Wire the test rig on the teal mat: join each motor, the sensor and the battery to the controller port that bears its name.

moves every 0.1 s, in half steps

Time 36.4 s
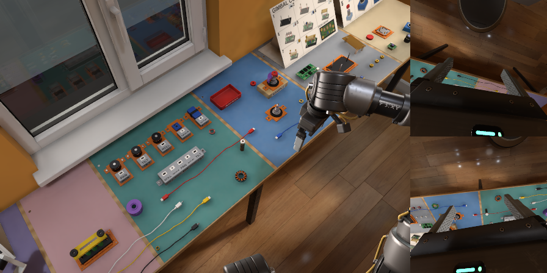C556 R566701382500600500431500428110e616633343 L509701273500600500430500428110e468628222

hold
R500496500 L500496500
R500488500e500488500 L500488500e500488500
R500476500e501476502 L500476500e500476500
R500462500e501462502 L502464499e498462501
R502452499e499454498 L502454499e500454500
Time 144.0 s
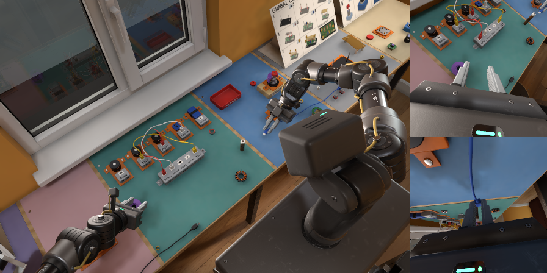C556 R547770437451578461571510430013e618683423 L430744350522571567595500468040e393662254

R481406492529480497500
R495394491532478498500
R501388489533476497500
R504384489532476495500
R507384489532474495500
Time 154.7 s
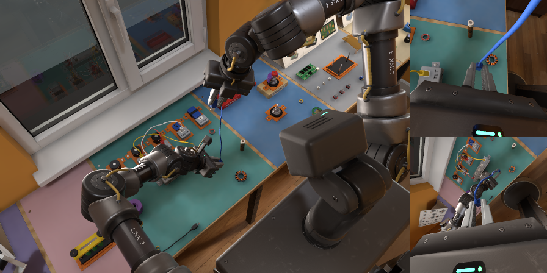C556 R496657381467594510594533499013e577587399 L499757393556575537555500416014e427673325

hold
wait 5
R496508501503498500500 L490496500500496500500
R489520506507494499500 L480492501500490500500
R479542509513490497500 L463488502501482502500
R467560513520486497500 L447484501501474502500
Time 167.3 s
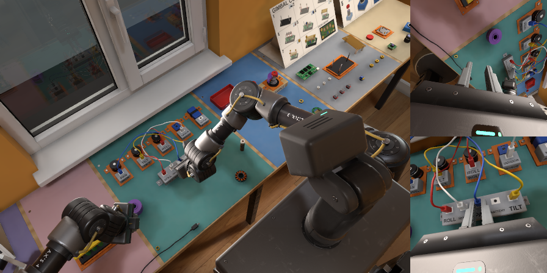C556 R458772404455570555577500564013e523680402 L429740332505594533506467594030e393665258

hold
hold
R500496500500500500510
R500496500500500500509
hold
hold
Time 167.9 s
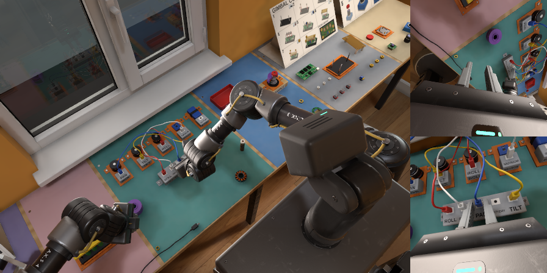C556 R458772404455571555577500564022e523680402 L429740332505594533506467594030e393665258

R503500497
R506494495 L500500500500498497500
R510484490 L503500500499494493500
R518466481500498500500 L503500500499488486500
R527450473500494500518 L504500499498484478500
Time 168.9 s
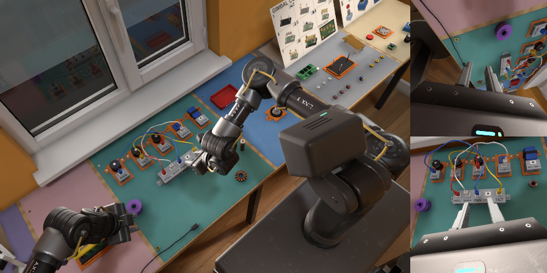C556 R472753396446571545564500577040e532668413 L430740332527590534476472593030e393667251

R570472523500462500500 L528504506496476470500
R570480533500462500500 L546510509497478471500
R569486542498464501500e694504570 L564518513497480471500
R569488545498464501500e698520549 L585524516499482473500
R572488548498460501500e703526529 L602530518499480473500
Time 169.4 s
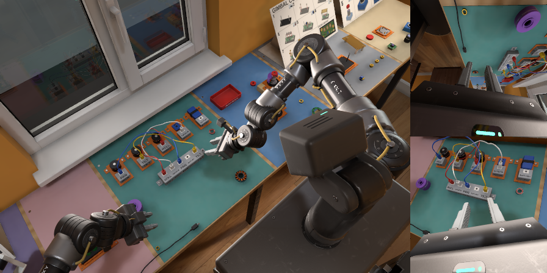C556 R490748405434571525535500594040e571664430 L445744335543582539451485586030e394674250

R573486546500460503500e687526506 L610532519499480473500
R574488548500460503500 L610534519497482474500
R574490548500460503500 L600540520498484476500
R572490548501460502500 L586550518498484478500e523566525
R568490543500464500500 L563560511499488483500e524562514
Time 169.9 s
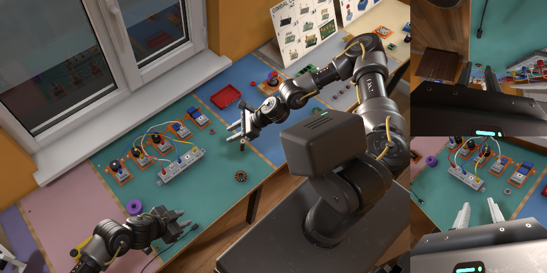C556 R509745417429570502502499600040e609664429 L470755340553573544437498578030e399690258

R559490535500470500500 L538564506500492490500e522552505
R546496525498478501500 L516556500
R529498517500486500500 L504540499
R516498510499492498500 L498522501
hold
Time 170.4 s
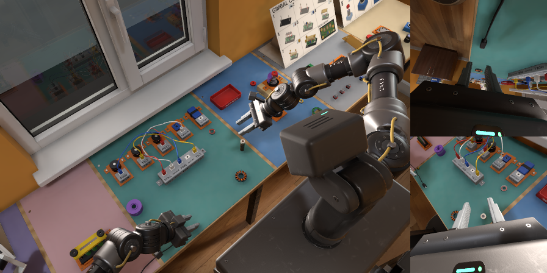C556 R517744422430570491487500599040e620661426 L474765340554571546435500576030e402699259

hold
hold
L499508498
L499516498
L499530498500502500500
L500540500
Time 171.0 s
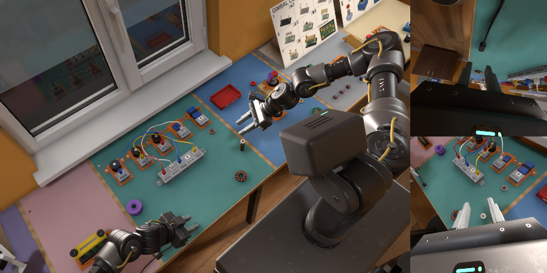C556 R517744422430571491487500599040e620661426 L474768340554571545436500577030e403700258

L498550501
L500550500
L499544498
L499530498
L499518498
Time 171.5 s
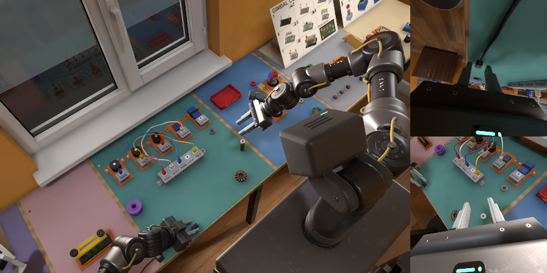C556 R517744422430571491487500599040e619661426 L473779340554571545436500577030e406706258

L500510500
hold
hold
L501502502500502500470
hold
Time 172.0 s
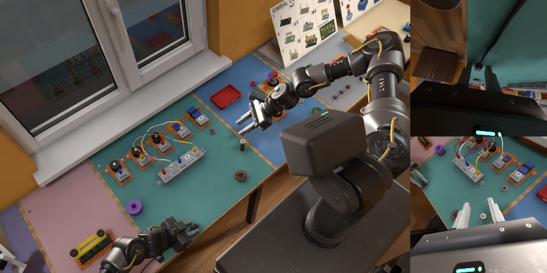C556 R517744422430571491487500599040e619661426 L473780340554571545436500577026e407707258

hold
hold
R500500500
hold
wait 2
L503488497500502503500
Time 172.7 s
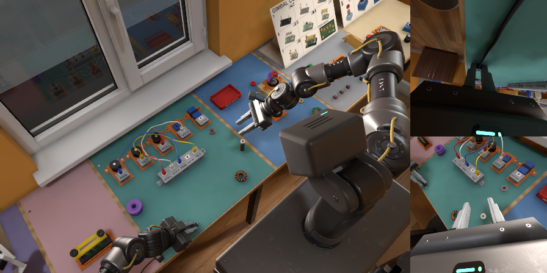C556 R517744422430571491487500599040e619661426 L473780341554571545436499577013e407707259

L503470497501504504500
L502438499502508512500
L503412497503512516500e472444523
L505394496501514520500e468428536
L506386495501514520500e471420547
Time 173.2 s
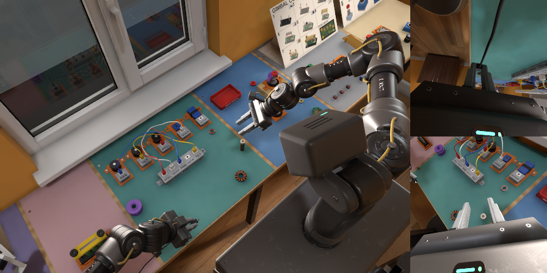C556 R517744422430571491487500599040e619661426 L474764339550576542443492581013e402697262

L506380498502516522500
L505380496502516522500
L505380496500516523500
L505378496500516523500
L505380496502516524500e503364574
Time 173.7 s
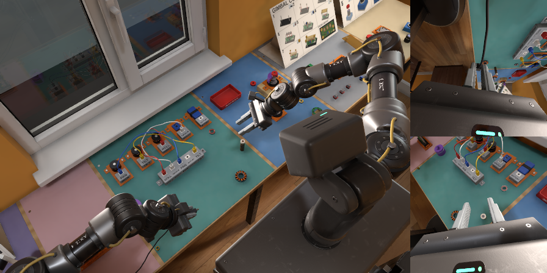C556 R517744422430571491487500599040e619661426 L475734338540583538456481588013e397673277

Re502502499 L505386496500516523500e510360561
L505408496501512517500e517366543
L506438498500510510500e521356519
L504456499501508507500e539322510
L502458499501506507500e563296506
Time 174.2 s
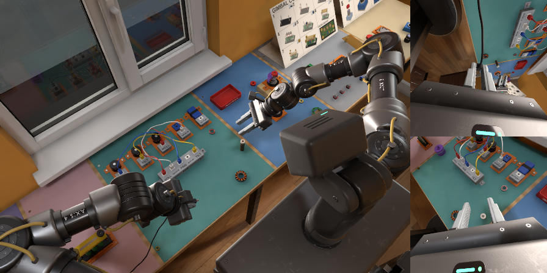C556 R517744422430571491487500599040e620662426 L476715338532588535468475591013e402636286

L502456499501506507500e589296503
L502454499501506507500e619302502
L500444500500506510500e646314496
L499434498502506512500e636350481
L500430497502508512500
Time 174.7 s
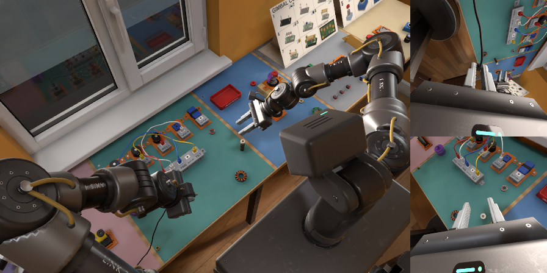C556 R517744422430571491487500599040e620662426 L477702337526590534475472593013e430590286

R496500495 L502426496502510512500e536448440
R491502492500498500500 L500416497502510512500e504472428
R483504483500494500500 L499410498500508510500e488486425
R479504473500490500500 L500416500e480498437
R471506464500488500500 L504426505e478506453
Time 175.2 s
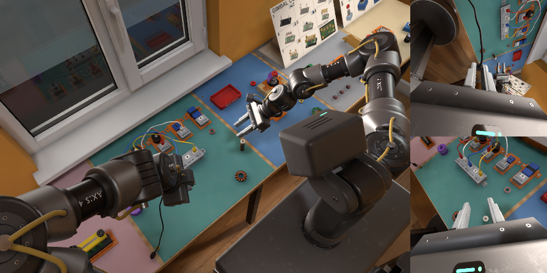C556 R515744419430570488483500599040e617662427 L477682337521592534483470594013e433582269

R464510455500484500500 L506430511e485504468
R453512445500480500500 L512430524e503494485
R447512437500478500500 L517430540
R446512436500478500500 L520432553
R448514432500478500500 L520432561501500502500
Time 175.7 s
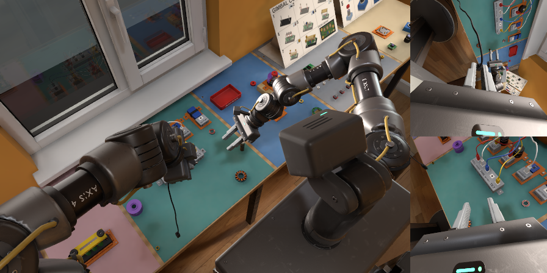C556 R503747405433571477467500595040e603664430 L480664344521592533483470594013e435580267

R446512433500478500500 L517440563
R446512433500476500500 L513452561
R446512433500476500500 L507470556
R445512431500476500500 L501484553e522498537
R447510437501478502500e419508495 L492494545e515500532
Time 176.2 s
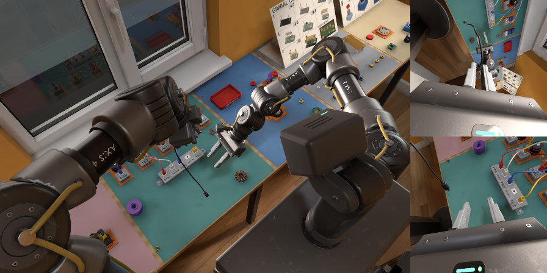C556 R490750389439571464449500586040e583668431 L483654358520592533484470594013e442578275

R452510441500480500500 L486498537e507504525
R460510450500484500500 L481500531e499506521
R467508459500486500500 L480502526e498508517
R476506470500490500500 L482500522e500506513
R485502481500494500500 L487500516
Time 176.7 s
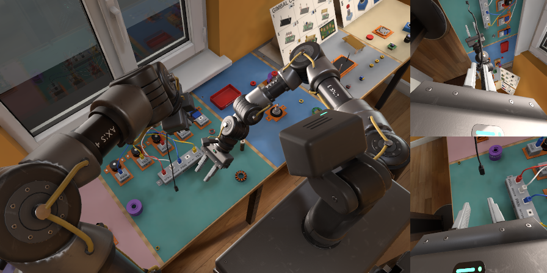C556 R481753377444571456438500579040e568670429 L479654366520592534484469594013e443579280

R494500489500496500500
R498500494 L498500501
hold
R500500500
hold
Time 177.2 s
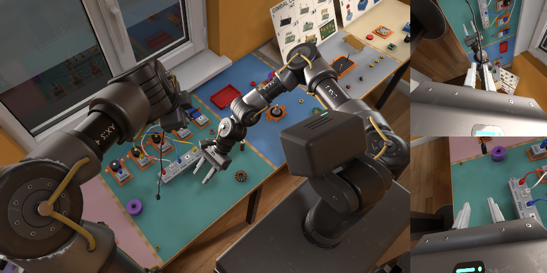C556 R480753375446571455436500577040e566670428 L478654367520592534483469594013e443579281

hold
hold
hold
hold
hold
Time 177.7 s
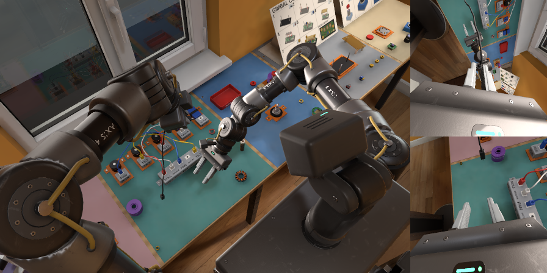C556 R480753375445571455436500577040e566670428 L478654367520592534483469594013e443579281

hold
hold
hold
hold
hold
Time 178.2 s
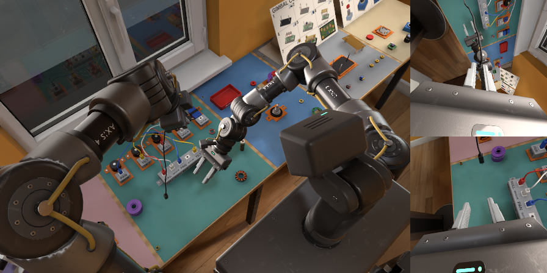C556 R480753375445571455436500577040e566670428 L478654367520592534483469594013e443579281

hold
hold
hold
hold
hold
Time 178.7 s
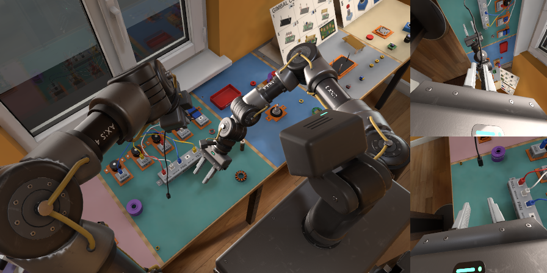C556 R480753375445571455436500577040e566670428 L478654367520592534483469594013e443579281

hold
hold
hold
hold
hold
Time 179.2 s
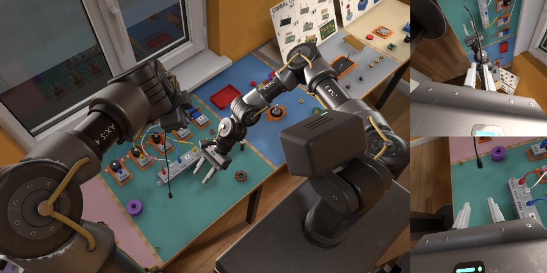C556 R480753375445571455436500577040e566670428 L478654367520592534483469594013e443579281

hold
hold
hold
hold
hold
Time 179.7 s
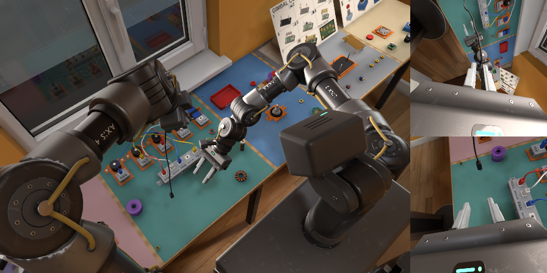C556 R480753375445571455436500577040e566670428 L478654367520592534483469594013e443579281

hold
hold
hold
hold
hold
